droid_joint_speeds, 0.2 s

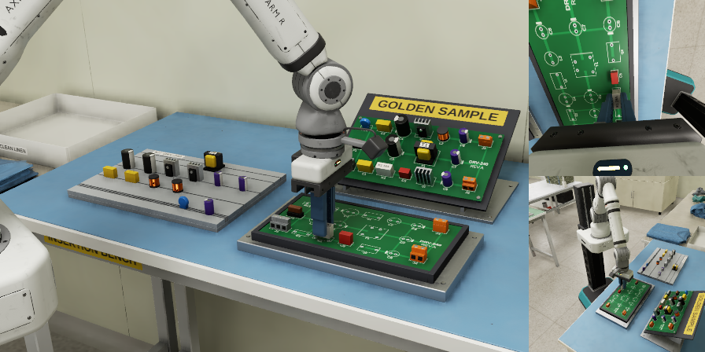R joints 17 41 105 0 34 49, 565 -150 54, -1 1 -100, -92 -40 1, 12. Torso joints 569. Base. Camera -53 -915 553, 51 76 -39, 82 -57 -5

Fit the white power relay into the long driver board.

[0.01, 0.02, -0.02, 0.00, -0.01, -0.01, 1.00, 0.000, 0.000, 0.000, 0.00]
